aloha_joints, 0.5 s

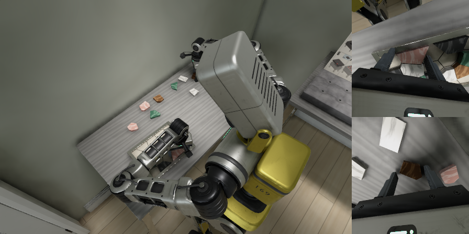R joints 85 51 -105 57 98 -73 -41, 526 -438 827, 0 0 -100, 72 -70 0, 64. L joints 62 25 -85 123 -115 98 58, 289 41 833, 0 0 -100, 61 79 0, 71. Torso joints 389. Base. Camera 16 412 1766, 35 -46 -82, -79 -62 0
[1.080, 0.430, -1.483, 2.140, -2.014, 1.703, 1.005, 0.65, 1.485, 0.893, -1.835, 0.994, 1.711, -1.267, -0.712, 0.58, 0.389, 0.000, 0.000, 0.000]

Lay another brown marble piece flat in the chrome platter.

[1.080, 0.430, -1.483, 2.140, -2.014, 1.703, 1.005, 0.65, 1.477, 0.891, -1.836, 0.996, 1.703, -1.257, -0.706, 0.14, 0.389, 0.000, 0.000, 0.000]
